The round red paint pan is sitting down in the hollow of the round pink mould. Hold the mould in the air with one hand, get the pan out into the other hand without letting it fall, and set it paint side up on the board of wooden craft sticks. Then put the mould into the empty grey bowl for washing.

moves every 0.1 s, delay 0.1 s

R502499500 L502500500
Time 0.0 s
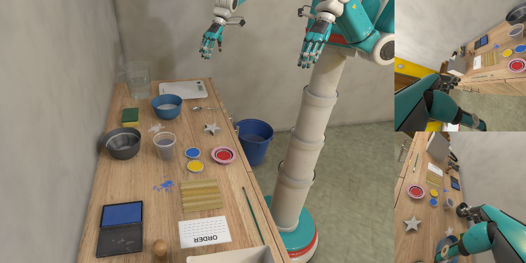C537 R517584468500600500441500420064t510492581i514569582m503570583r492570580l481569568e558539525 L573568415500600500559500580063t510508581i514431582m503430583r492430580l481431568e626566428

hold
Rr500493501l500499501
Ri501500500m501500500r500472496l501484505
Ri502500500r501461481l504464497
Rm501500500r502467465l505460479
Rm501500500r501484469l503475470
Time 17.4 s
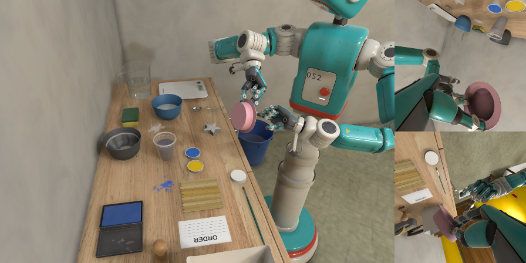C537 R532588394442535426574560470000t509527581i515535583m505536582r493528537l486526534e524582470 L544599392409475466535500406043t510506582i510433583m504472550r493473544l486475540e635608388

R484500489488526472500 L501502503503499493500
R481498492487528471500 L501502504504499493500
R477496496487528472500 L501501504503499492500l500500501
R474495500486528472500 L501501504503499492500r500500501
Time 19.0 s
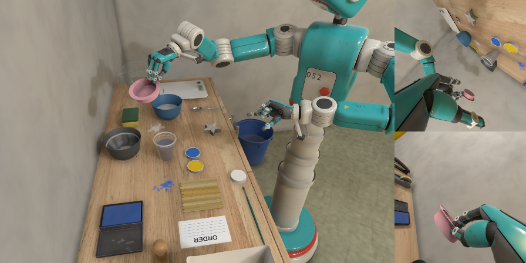C537 R473580412463586465438450440000t510527581i515535583m504536582r493528537l486527534e524586474 L543604397411522460542501409041t510504582i510434583m504472549r493474544l486475540e632587380

R465498531484533480500 L501502503503498493500
R470501528484533482500 L501501503504499493500
R478504524486532485500 L501501503503499493500
R487507518489529487500 L501501503502499494500
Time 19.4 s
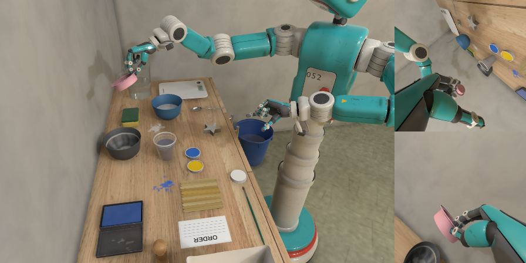C537 R458580425471587460407464488000t510527581i515535583m504535582r493528537l486527534e524582470 L543605398415534459544501410041t510504582i510434583m504472549r493474544l486475540e629581379

R495507512492524491500 L501501503502499495500
R500506507494517494500 L501500502502500496500
R502503504497509497500 L501500501501500498500
R503501502499503499500
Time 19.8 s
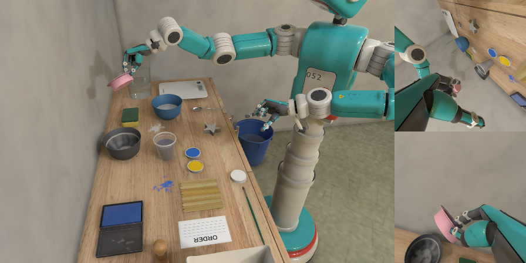C537 R455584429470586459405477520000t510527581i515535583m504535582r493528537l486527534e524580467 L543606399418540459544500410041t510504582i510434583m504472549r493474544l486475540e627576379

hold
hold
Rt504528482i496481489
hold
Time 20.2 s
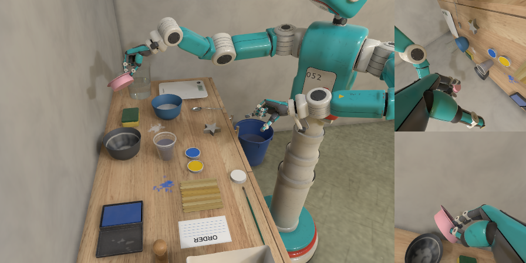C537 R455584429470586459405477522000t510527581i515535583m504535582r493528537l486527534e524580467 L542606399418541459545500410041t510504582i510434583m504472549r493474544l486475540e627576379

R504499500 L502499500
R505499500
R505499501
hold
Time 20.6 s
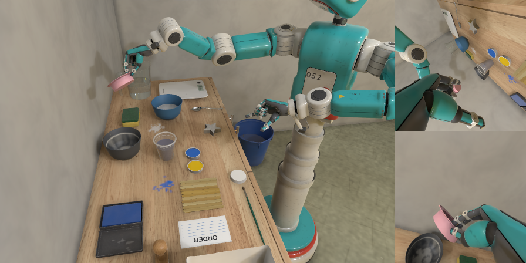C537 R455584429470586459405477521000t510527581i516535583m504536582r493528537l486527534e524580467 L543606399418541459545500410041t510504582i510434583m504472549r493474544l486475540e627576379

hold
hold
R503501501 L502501501
R503506501e500505496 L502506501e498509499
R502512501e500513494 L501512501e498515499
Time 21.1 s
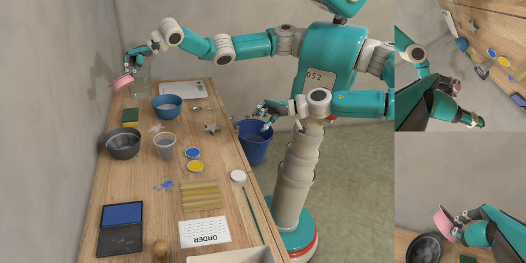C537 R455584429470586459405477521000t510527581i516535583m504536582r493528537l486527534e524581467 L543606399418541459545500410041t510504582i510434583m504472549r493474544l486475540e627576379

R502518500e500520493 L501519500e498521499
R503524500e500524495 L501524500e498526498
R503521501e500522496 L502521500e498523499
R503516501e499518496 L502516501e498518499
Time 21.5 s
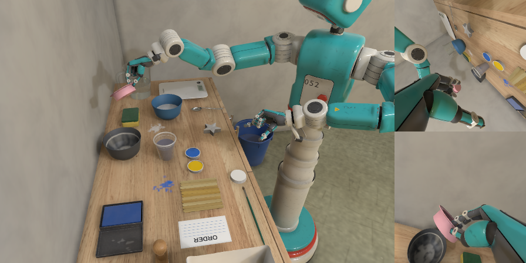C537 R455593429470586460405477521000t510527581i516535583m504536582r493528537l486527534e524589466 L542615399418541459544500410041t510504582i510434583m504472549r493474544l486475540e627585379

R503515501500500500500e499517495 L502515501e498517498
R503518501e499519495 L502518501e498519498
R503517500e499518495 L502517500e498518498
R503516500e499518495 L502517500e498518498
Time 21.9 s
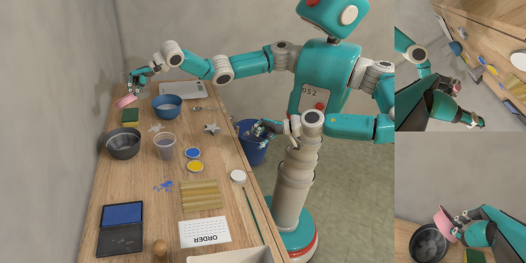C537 R455601429470587460405477521000t510527581i516535583m504536582r493528537l486527534e524598466 L542623399418541459545500410041t510504582i510434583m504472549r493474544l486475540e627593378

R503516501e499519495 L502517501e498519498
R502517501e499519495 L501517501e498519498
R502518501e499520496 L501518500e498521498
R503519501e499521496 L501519500e498522498
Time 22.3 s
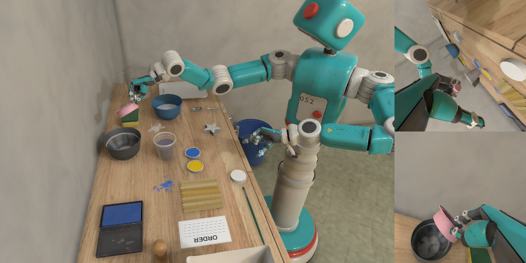C537 R455608429470587460405477521000t510527581i516535583m504536582r493528537l486527534e523607465 L542630399418541459545500410041t510504582i510434583m504472549r493474544l486475540e627601377

R503516501e499519496 L502517501e498519498
R502517501e499519495 L502517501e498519498
R502516501e499520495 L502517501e498520498
R503518501e499522495 L501519501e498522498
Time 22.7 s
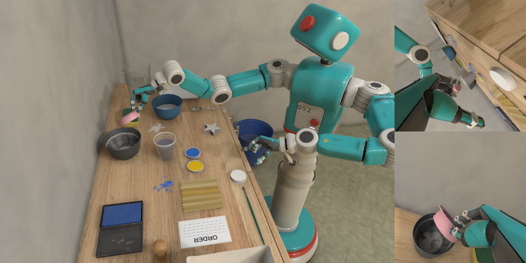C537 R455616429470587460405477521000t510527581i516535583m504536582r493528537l486527534e523616464 L543638399418541459545500410041t510504582i510434583m504472549r493474544l486475540e626610376

R503517501e499521495 L501518501e498521498
R502515501e499519494 L502515501e498519497
R502509501e499515493 L502509501e499514497
Re500507494 Le499507499
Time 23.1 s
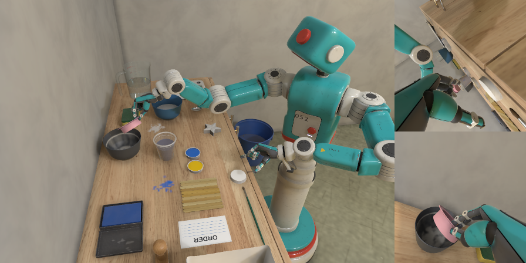C537 R455623429470587460405477521000t510527581i516535583m504536582r493528537l486527534e522625463 L543645399418541459545500410041t510504582i510434583m504472549r493474544l486475540e626619375

R503499501
hold
hold
hold
L499504499
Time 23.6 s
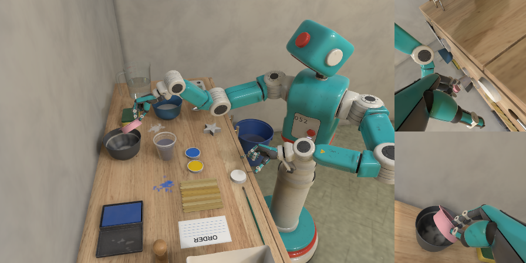C537 R455623429470586460405477521000t510527581i516535583m504536582r493528537l486527534e522627462 L543645399418540459545500410041t510504582i510434583m504472549r493474544l486475540e626621375

L496508498
L493514498
L491518498
L493516498
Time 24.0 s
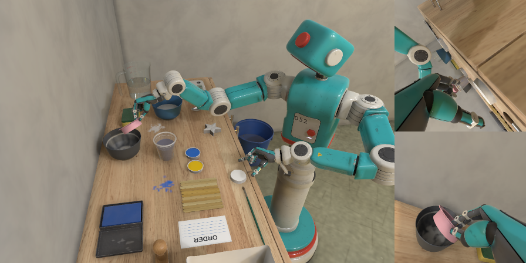C537 R455623429470586460405477521000t510527581i516535583m504536582r493528537l486527534e522627462 L540649398418541459545500410041t510504582i510434583m504472549r493474544l486475540e625623376

L497512499
L500508500
L500505500
L501503500
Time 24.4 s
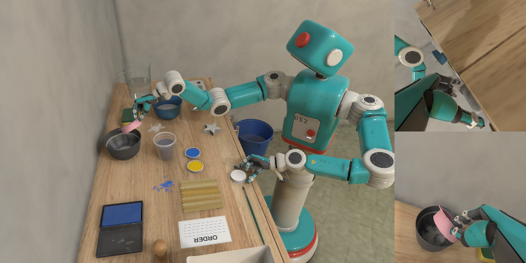C537 R455623429470586460405477521000t510527581i516535583m504536582r493528537l486527534e522627462 L538654397418540459545500410041t510504582i510434583m504472549r493474544l486475540e623627377

hold
hold
Lt500496500i500503500
hold
Li500503500
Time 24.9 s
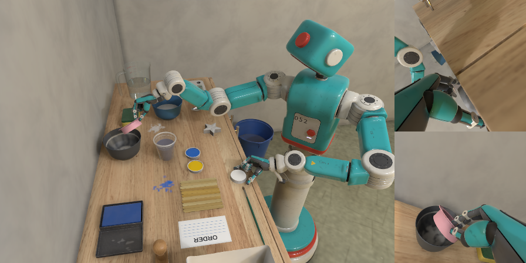C537 R455623429470587460405477521000t510527581i516535583m504536582r493528537l486527534e522627462 L538655397418541459545500410040t510503582i510435583m504472549r493474544l486475540e623628377

Lt500497500i500504500
Lt500497500i500504500
Lt500497500i500504500
Lt500497500i500504500
Lt500497500i500504500
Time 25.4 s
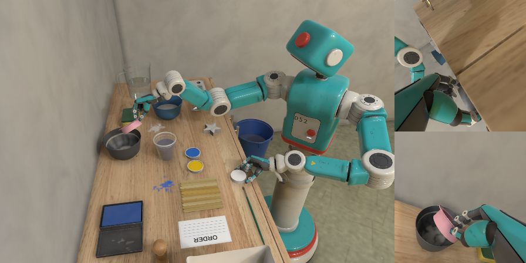C537 R455623429470587460405477521000t510527581i516535583m504536582r493528537l486527534e522627462 L538655397418541459545500410031t510497582i510441583m504472549r493474544l486475540e623628377

Li500504500
Lr500500499
Lt501491500i501509500m500500499r500500498l500500499
Lt501485499i501514499m500500498l501500498
L501498501r500500498
L501494501t501485498i501514498m500500498r500500498l501500498
L502490501m500500498
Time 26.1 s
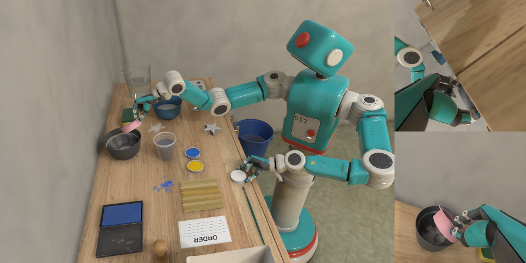C537 R455623429470587460405477521000t510527581i516535583m504536582r493528537l486527534e522627462 L538655397418541459545500410027t510495582i510444583m504471547r493474542l486475538e622628377

L502488500t500485498i501515498r500500498l500500498
L501488500m501500498
L501493501
L502497501m500500498r500500498l500500499
